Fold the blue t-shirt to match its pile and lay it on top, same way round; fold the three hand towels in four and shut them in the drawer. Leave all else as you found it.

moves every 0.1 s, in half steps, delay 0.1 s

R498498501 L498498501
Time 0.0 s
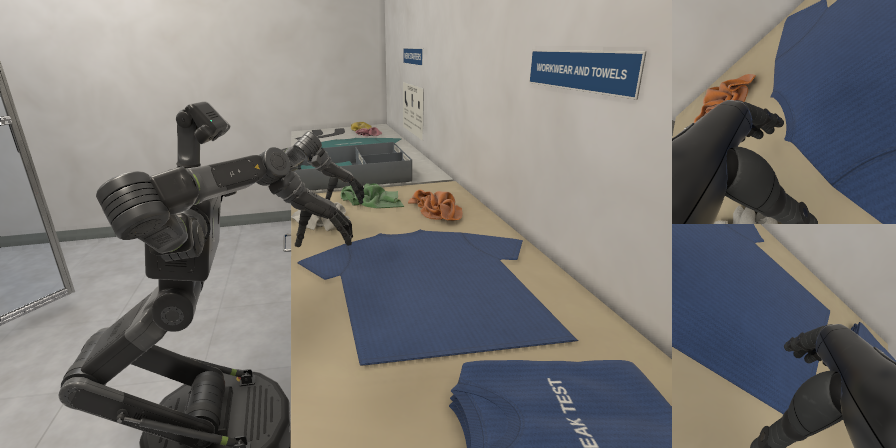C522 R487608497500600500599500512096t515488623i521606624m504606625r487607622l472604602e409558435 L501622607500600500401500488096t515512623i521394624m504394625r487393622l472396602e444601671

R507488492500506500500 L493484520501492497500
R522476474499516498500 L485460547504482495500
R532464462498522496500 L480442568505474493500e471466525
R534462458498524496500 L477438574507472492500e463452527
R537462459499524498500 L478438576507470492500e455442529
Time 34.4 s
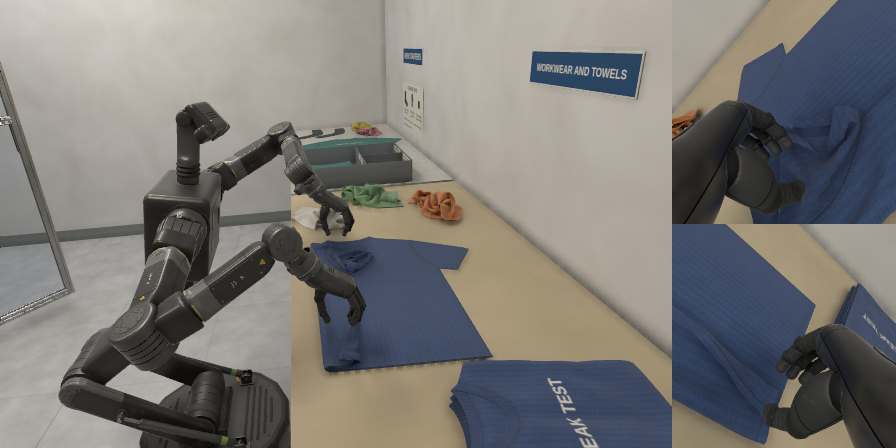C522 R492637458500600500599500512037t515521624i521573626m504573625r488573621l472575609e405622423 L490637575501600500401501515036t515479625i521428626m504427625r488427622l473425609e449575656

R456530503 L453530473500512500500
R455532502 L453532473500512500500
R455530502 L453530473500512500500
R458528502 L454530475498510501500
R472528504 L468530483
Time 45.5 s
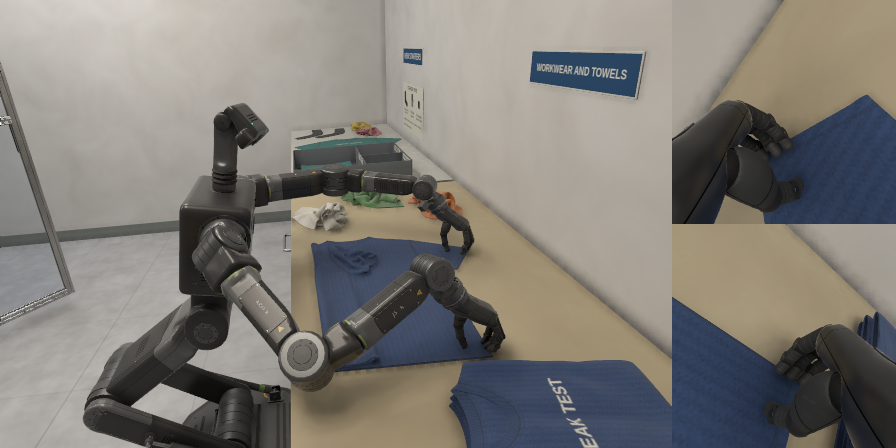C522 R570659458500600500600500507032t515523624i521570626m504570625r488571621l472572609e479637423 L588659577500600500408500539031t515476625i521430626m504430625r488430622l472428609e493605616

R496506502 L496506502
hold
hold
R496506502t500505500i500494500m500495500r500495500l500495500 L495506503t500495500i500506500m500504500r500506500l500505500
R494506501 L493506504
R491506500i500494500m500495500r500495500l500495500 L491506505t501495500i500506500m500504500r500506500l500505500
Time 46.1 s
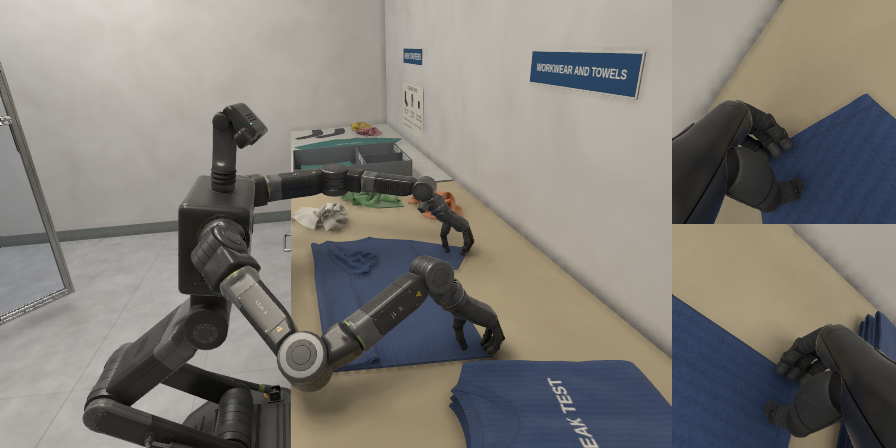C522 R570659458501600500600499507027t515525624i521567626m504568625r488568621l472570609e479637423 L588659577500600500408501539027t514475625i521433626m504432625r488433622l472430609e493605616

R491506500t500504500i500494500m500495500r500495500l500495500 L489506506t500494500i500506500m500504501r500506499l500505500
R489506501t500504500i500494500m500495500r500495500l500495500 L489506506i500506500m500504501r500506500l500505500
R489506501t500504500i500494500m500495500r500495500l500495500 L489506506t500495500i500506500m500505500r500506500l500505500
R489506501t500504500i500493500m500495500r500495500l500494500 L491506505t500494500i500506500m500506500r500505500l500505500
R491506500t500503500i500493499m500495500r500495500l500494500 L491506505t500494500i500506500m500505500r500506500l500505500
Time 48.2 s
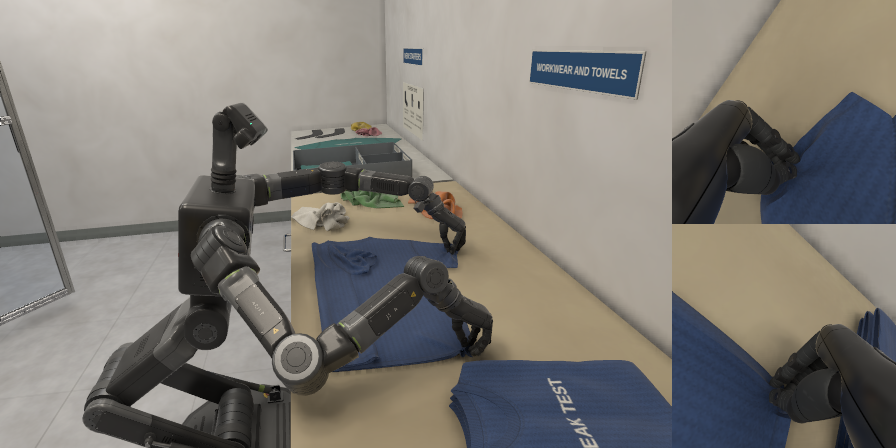C522 R567659458501600500600499507000t515538625i521550626m502548625r488547622l472549610e477637421 L585659578500600500408500539000t513460625i522450626m505449625r487453622l473451609e492605620

R494496501499500494500 L490482503497496495500
R492490502500500491500 L489470501498494492500
R489486501500500488500 L488464502498494492500
R491482500500500488500 L487464501498496492500
R491484500501500490500 L488466502496496493500
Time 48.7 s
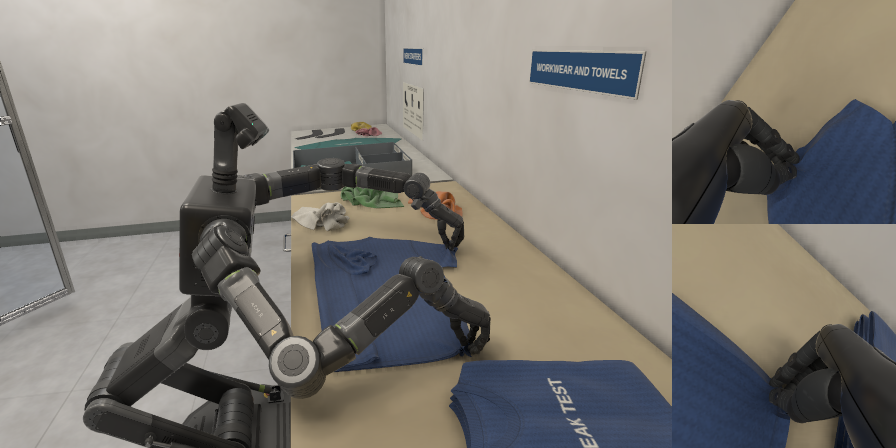C522 R566657458507600500600493507000t515538625i521551626m502548625r488547622l472549610e474637419 L584653578505600498407505536000t513460625i522449626m506449625r487453622l473451609e489601626

R494484501501500490500 L489468501496496493500
R494486501501500490500 L489470501497494495500m499510495
L491480500
hold
R498498501
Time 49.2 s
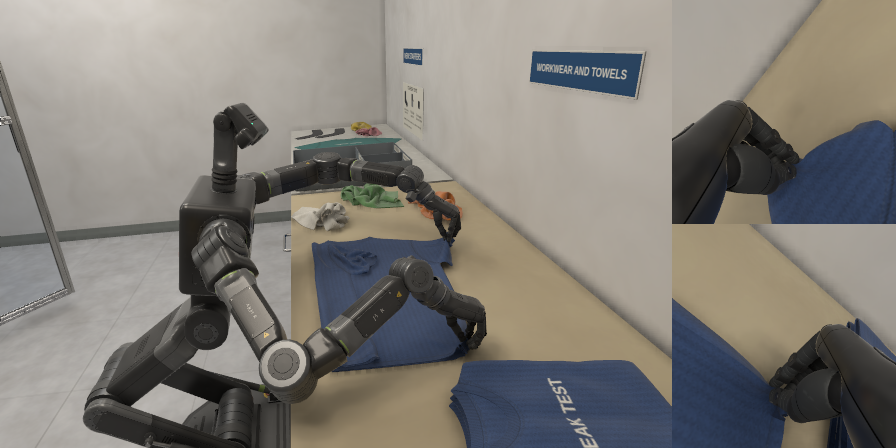C522 R565654458514599501599486507000t515538625i521551626m502548625r488547622l472549610e471637417 L582647578510599497406510532000t512460625i522449626m503449625r487453622l473451609e487598629

hold
hold
hold
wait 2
R493492499499500494500 L485478501499496494500e490482515
R487484501499500487500 L470460500496490489500e480466529
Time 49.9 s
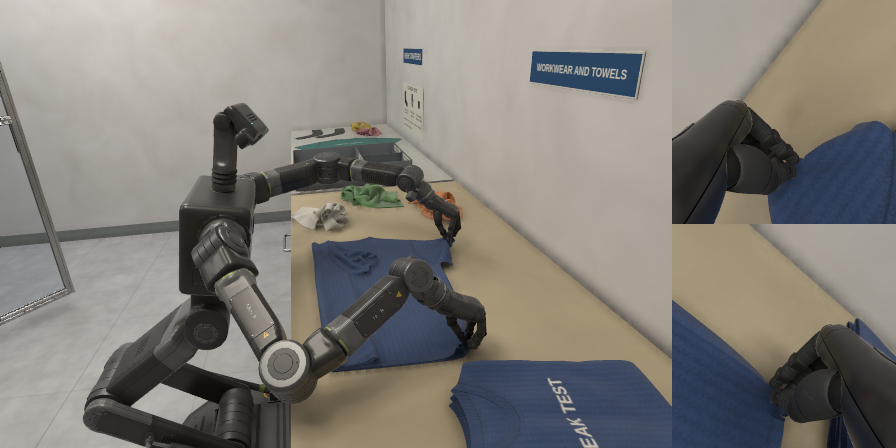C522 R565654458514599501599486507000t515538625i521551626m502548625r488547622l472549610e471637416 L582647578510599497406510532000t512459625i522449626m502449625r487453622l473451609e487597630

R481478499501500481500 L460446502495486487500e473464538
R481478499502500483500 L460450502496486489500
R484482500500500484500 L464450501498488488500
R486482499500500484500 L466450500498488488500
R480486497500500484500e465486478 L459456500498486488500
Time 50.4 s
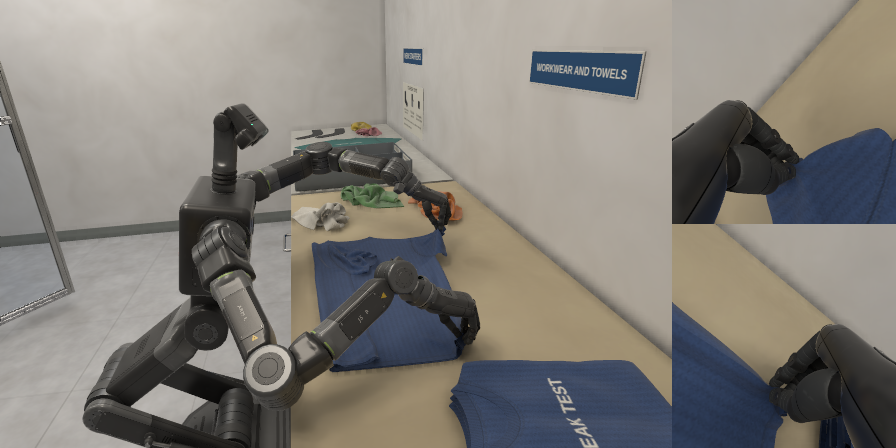C522 R562650457528596502596472507000t515538625i521551626m502548625r488547622l472549609e463636411 L574634578522598496405522521000t512459625i522449626m502449625r487453622l473451609e480589639

R474486498502500483500 L451462497498486488500
R470488498502500483500 L445466496497488486500
R470490500500500484500 L446468498498488488500
R472490499500500484500 L448468497498488488500
R475490500501500486500 L452468496499488489500e485484510
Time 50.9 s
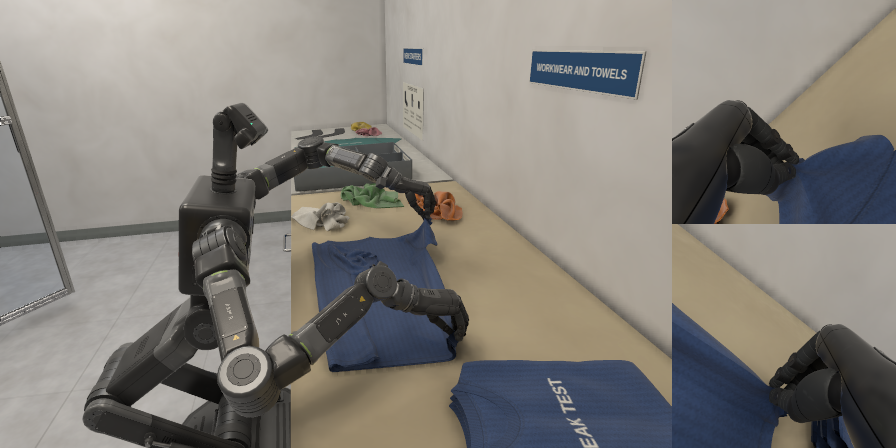C522 R556647456542591503591458507000t515538625i521551626m502548625r488547622l472549609e452632406 L562625577533594497406533510000t512459625i522449626m502449625r487453622l473451609e474587645

R482494501501500490500 L468478499499492494500
hold
hold
L499500503500500500500
hold
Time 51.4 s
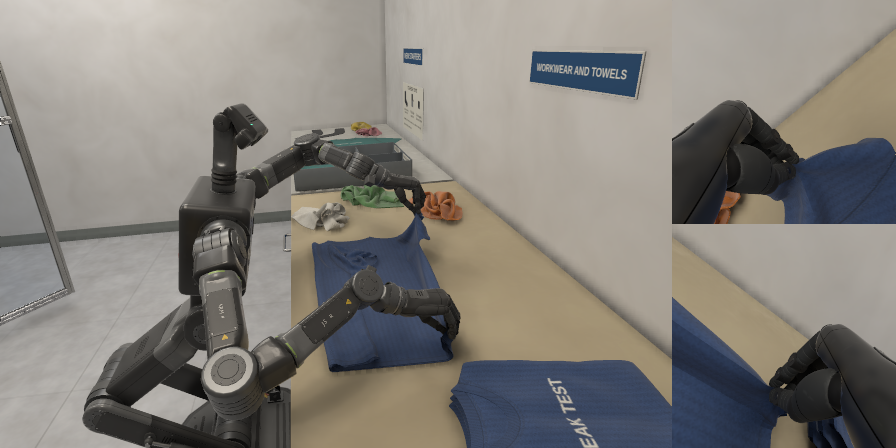C522 R554646456547588503588453506000t515538625i521551626m502548625r488547622l472549609e450631404 L557622577537593498407537505000t512459625i522449626m502449625r487453622l473451609e472585646

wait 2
L498498501
hold
R501496502
R504496503 B498500500
R506498503 B495500500
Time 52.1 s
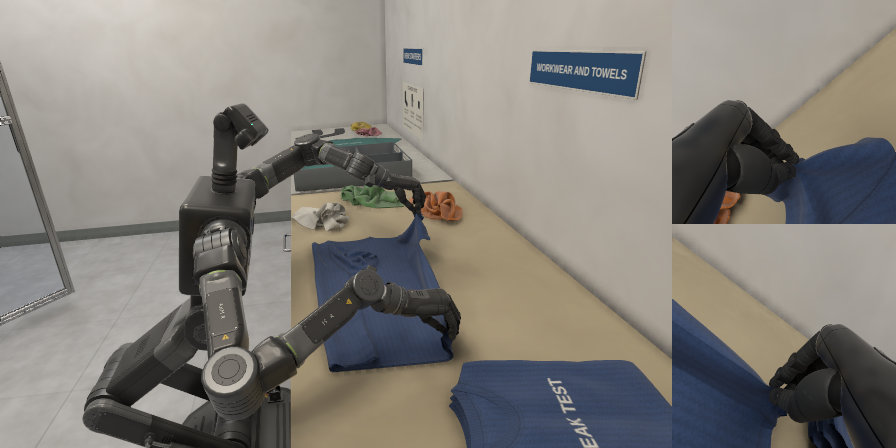C522 R554646456547588503588453506000t515538625i521551626m502548625r488547622l472549609e450632404 L557622577537593498407537505000t512459625i522449626m502449625r487453622l473451609e472585646

R510498501 B493500500
R513494502 B491500500
R518496504 B490500500
R523498504 B488500500
R525498504 B487500500
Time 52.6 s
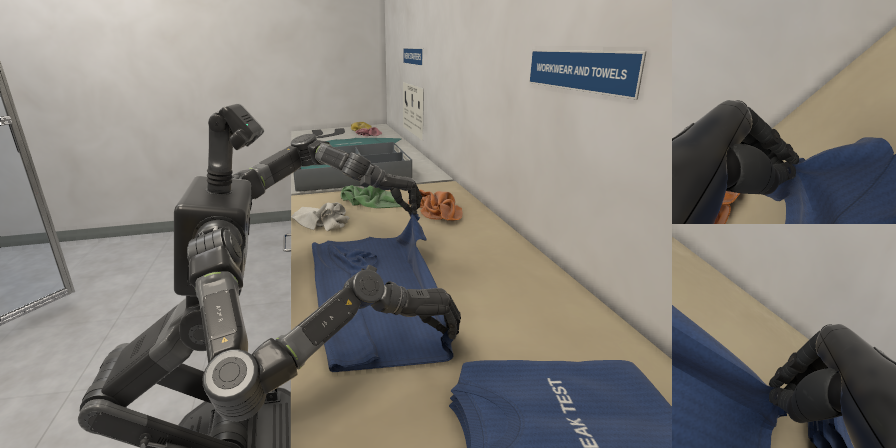C522 R554646456547588503588453506000t515538625i521551626m502548625r488547622l472549609e449635406 L553622576537593498407537505000t512459625i522449626m502449625r487453622l473451609e468585645

R528498505 B485500500
R528496505 B484500500
R530496504 B483500500
R531496506 B483500500
R532496505 B483500500
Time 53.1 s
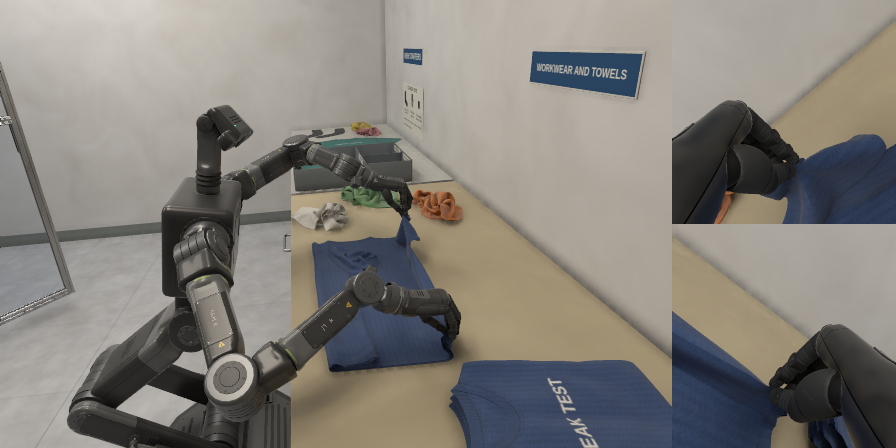C522 R554646456547588503588453506000t515538625i521551626m502548625r488547622l472549609e448639410 L545622575537593498407537505000t512459625i522449626m502449625r487453622l473451609e459585644

R531498506 B483500500
R530498504 B483500500
R530496504 B484500500
R528496505 B485500500
R525496504 B486500500
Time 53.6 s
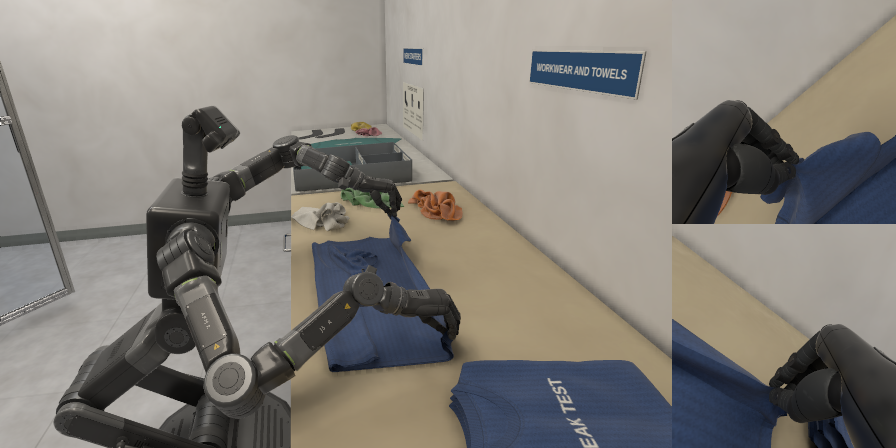C522 R554646456547588503588453506000t515538625i521551626m502548625r488547622l472549609e447641414 L536622574537593498407537505000t512459625i522449626m502449625r487453622l473451609e451585643

R523498505 B487500500
R520496503 B489500499
R515496503 B491500500
R513498502 B493500500
R509498504 B495500500
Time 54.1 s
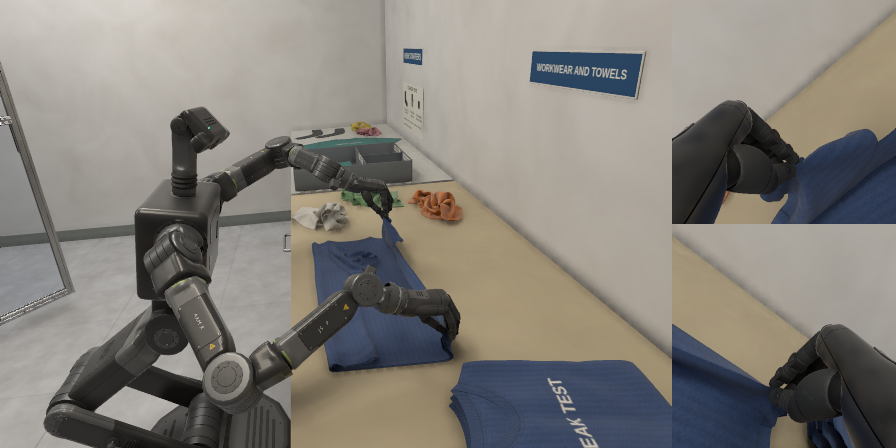C522 R554646456547588503588453506000t515538625i521551626m502548625r488547622l472549609e445642417 L531622573537593498407537505000t512459625i522449626m502449625r487453622l473451609e446585643

R504498503 B497500500
hold
R498496501
hold
hold
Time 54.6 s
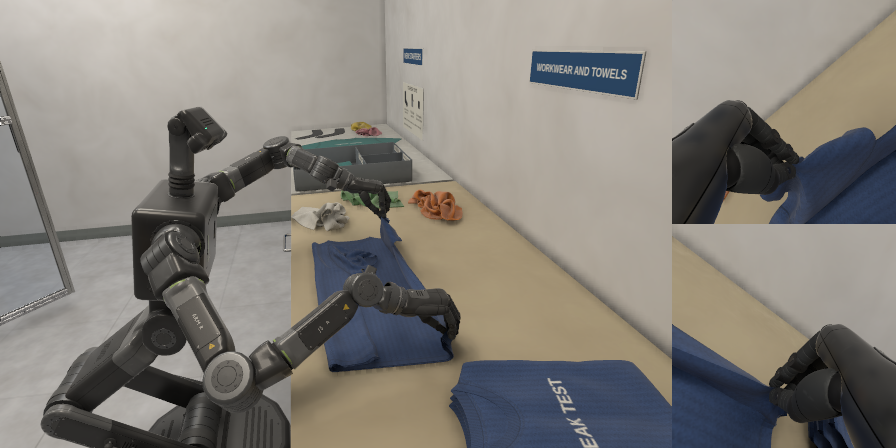C522 R554646456547588503588453506000t515538625i521551626m502548625r488547622l472549609e445642417 L530622573537593498407537505000t512459625i522449626m502449625r487453622l473451609e445585643

hold
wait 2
R488500500500500496500 L477506499499494498500
R477502499500500488500 L455514497501488497500
R470502498501500486500 L443518495501484497500
R470500500501500486500 L443518497501482497500
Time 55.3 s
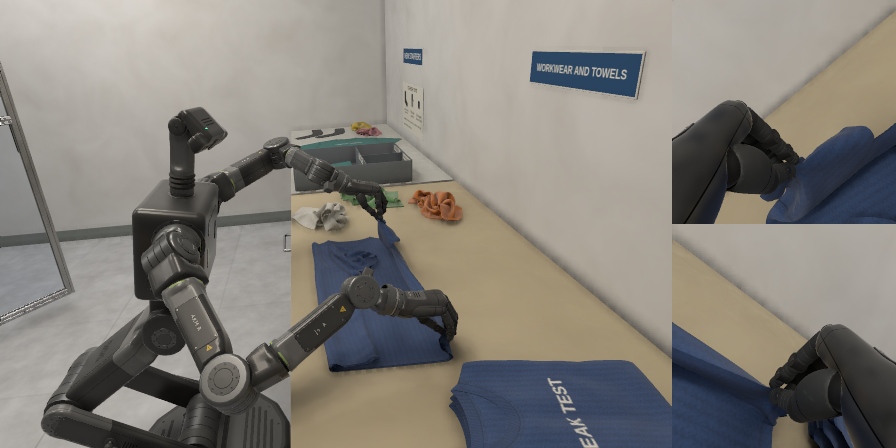C522 R551647456551586504586449506000t515538625i521551626m502548625r488547622l472549609e440643415 L524624573539592500408539500000t512459625i522449626m502449625r487453622l473451609e445586643

R472502499500500488500 L445520496501482497500e506498494
R475504500500500488500 L448522497501484497500
R478504498500500488500 L455524497501490497500
R482506501 L462530498
R485506501500500496500 L467534498
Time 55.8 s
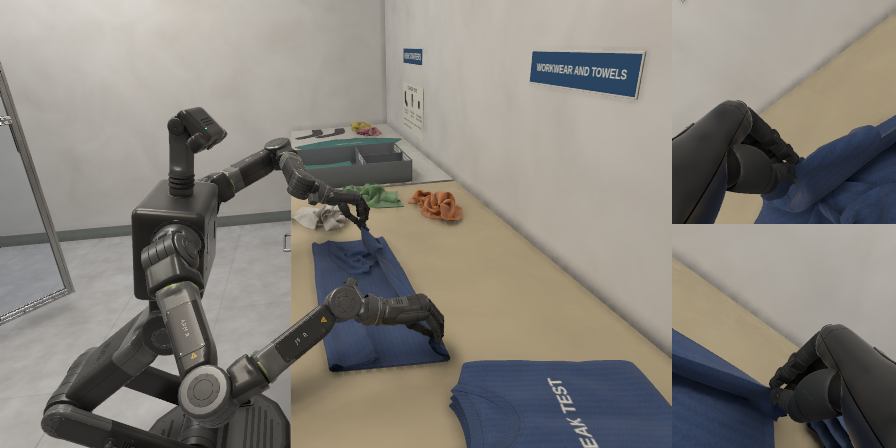C522 R546648456560580504580440506000t515538625i521551626m502548625r488547622l472549609e432646412 L512630572541591505410541489000t512459625i522449626m502449625r487453622l473451609e446587643

R485506501500500496500 L468536499
R485508501500500496500 L468536499
R487508501500500496500 L467534498e504516503
R487508501502500495500 L467534498e505516497
R487508501500500496500 L470534498e504514500
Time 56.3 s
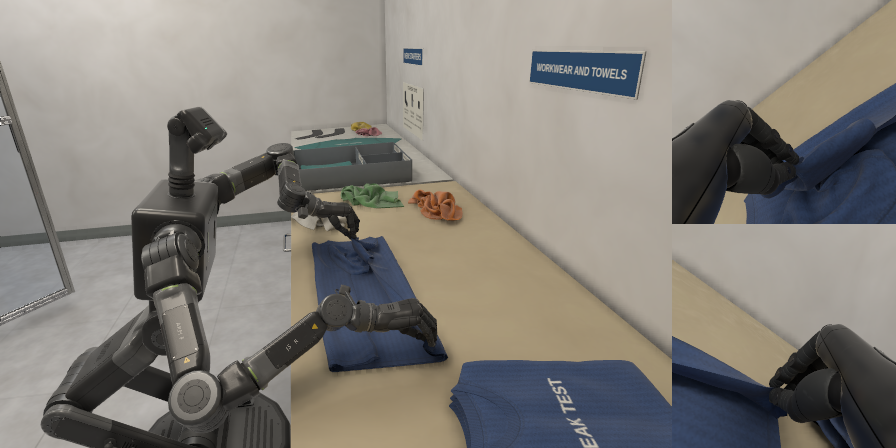C522 R543650456563578504578437505000t515538625i521551626m502548625r488547622l472549609e428649412 L504639571541591505409541489000t512459625i522449626m502449625r487453622l473451609e447592643

R489502501500500496500 L479520500
hold
hold
hold
hold
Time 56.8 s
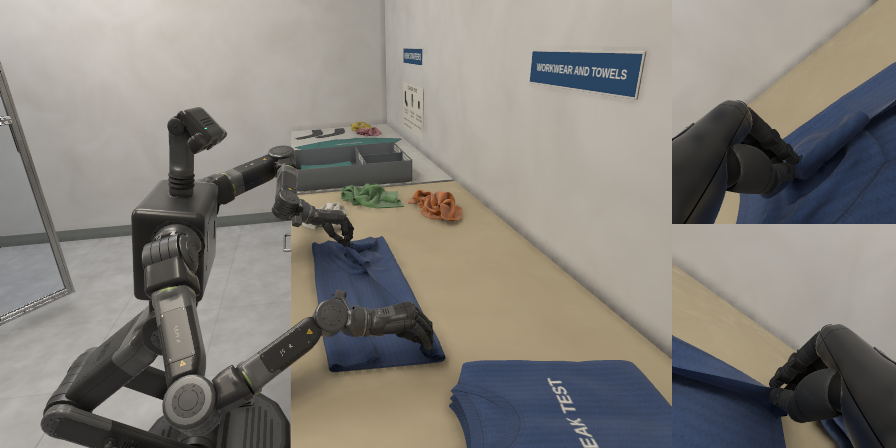C522 R541651456564576505576436505000t515538625i521551626m502548625r488547622l472549609e426650412 L501643571541591505409541489000t512459625i522449626m502449625r487453622l473451609e447593643

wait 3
R496500500499500503500 L494508501498500501500
R496504500498500505500 L492520502499500503500
R494506501499500507500 L488526502
R494506501499500507500 L489526501499500503500
R493504499498500505500 L488526502500500504500
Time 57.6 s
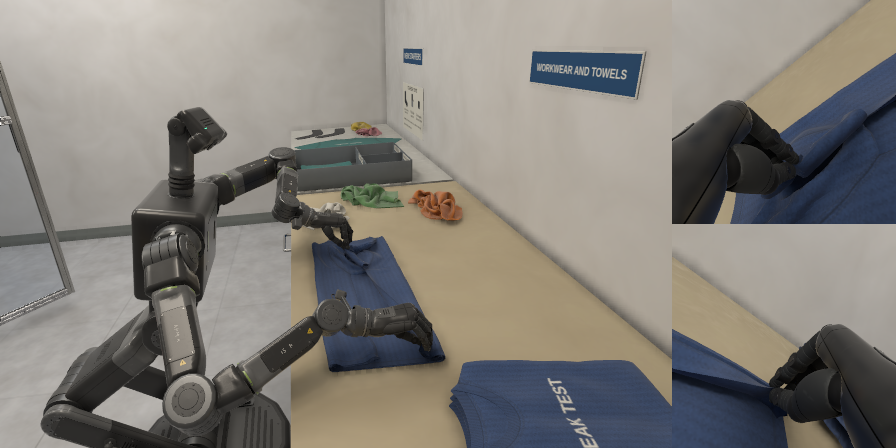C522 R541653455561579504579439505000t515538625i521551626m502548625r488547622l472549609e427649411 L499647571539592505409540489000t512459625i522449626m502449625r487453622l473451609e448596643

R493504499500500504500 L490522503
L492514502
R496500502 L496504500498500501500
R498498501498500501500
hold
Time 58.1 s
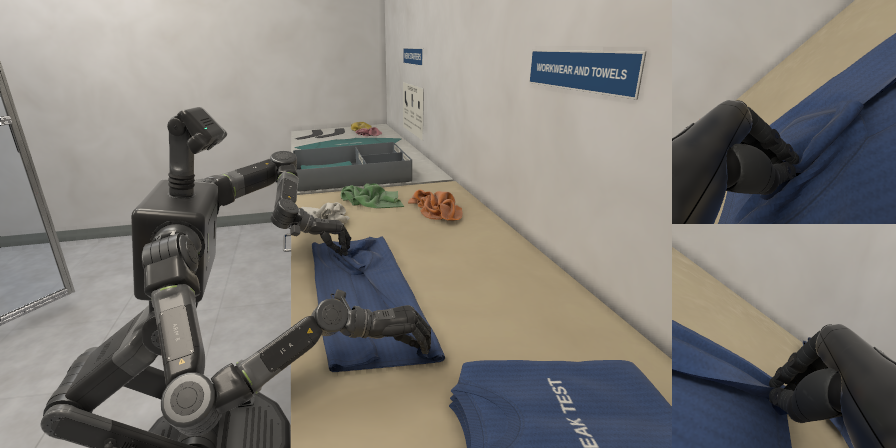C522 R540654455559581504580441505000t515538625i521551626m502548625r488547622l472549609e427648411 L498651571537593504408537489000t512459625i522449626m502449625r487453622l473451609e448598643

R498496501
hold
Rt504532484i498481491m503494496r500502500l500502500 L496498502t507468483i497518491m502507496r500498500l499498500
R496494502501500502500t502514493i500496497m502504499r499507500l499509501 L496496502t505486493i499504497m502497499r499490501l497490501
R496492500t500493499i500512500m500513500r499520500l499519501 L496496502501500502500t503509499i499488500m501488500r499478502l498482501
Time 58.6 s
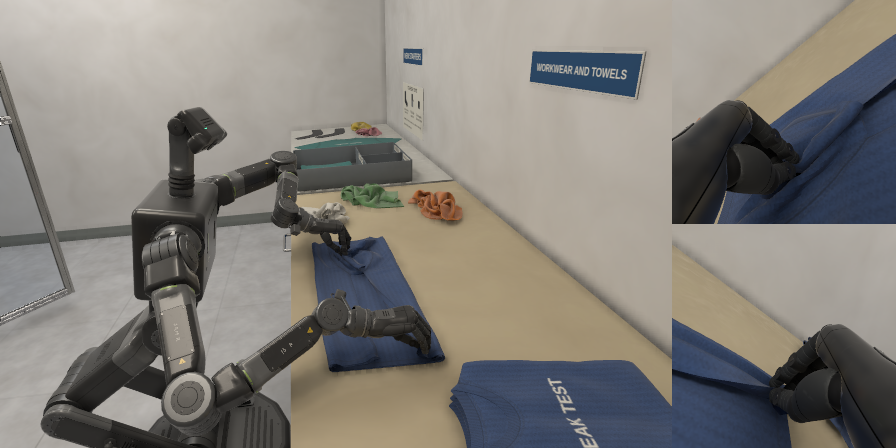C522 R539654455558581504581442506000t516539624i522552626m504550625r487549622l472552610e427648411 L498651571537593504408537489000t513458624i523448626m503447625r487450622l472448610e448598643

R496492500499500503500t499484500i499518499m500516500r500517500l500520500 L496494502499500503500t502518500i499482500m501484500r500484500l500481500
R496494500500500504500t500481501i499518499m500515500r501510500l501513499 L496494500499500503500t503521501i499482499m500484500r501492499l502488499
R496492502500500504500t500489501i500510500m501511501r501507500l501506499 L496494500499500503500t501513501i499489500m500491501r501495498l501493499
R495492503499500503500t500497500r500505500 L496494500t500504501i499497500m500497501l501497499
R494494501499500503500i500499500 L496494502499500503500i500501500e499488498
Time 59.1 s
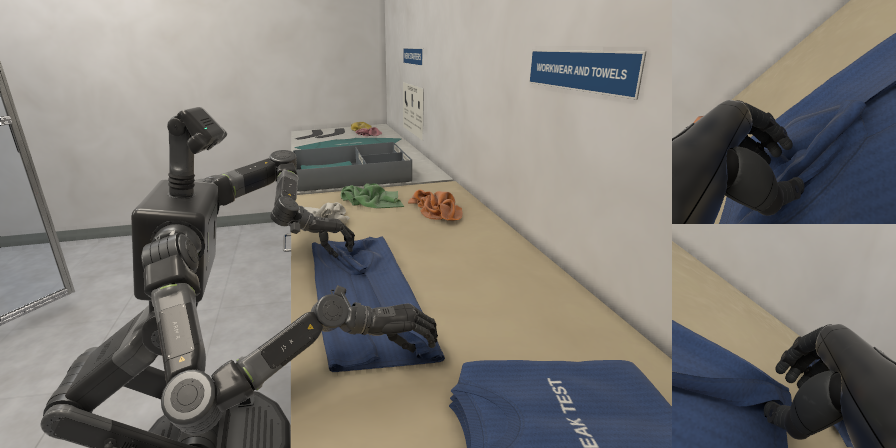C522 R539653455556583504583444506033t515523624i521571625m504570625r488569622l472572610e428646410 L497650571535594504407535489034t515478624i521429625m504429625r488431622l472428609e448597643

R496488502499500510500t500501500i500499500 L497490504499500507500t500499500m500501500
R498478501498500522500 L500480504500500512500
R500468500498500529500 L502472504498500517500
R499468503498500530500 L502470504497500520500
R503470505498500530500 L510472506497500520500
